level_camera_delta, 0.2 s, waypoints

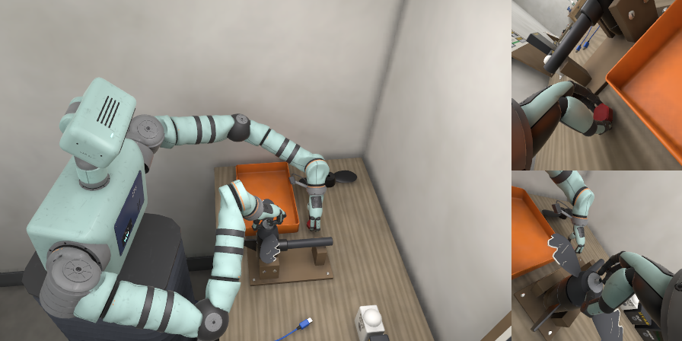R 34 935 686, 0 100 0, 95 0 31, 22, tips 14 15 90, 14 63 91, 5 37 63. L 191 1120 832, 0 100 0, -9 0 100, 26, tips 13 -18 105, 19 -58 105, 3 -57 105. Base. Camera 1139, 0 72 70, 100 0 0

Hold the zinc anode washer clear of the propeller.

R499500501500500500494t500504500i500496500m500500500 L500501500500500500487t501498500i499501500m500500500 B500500500
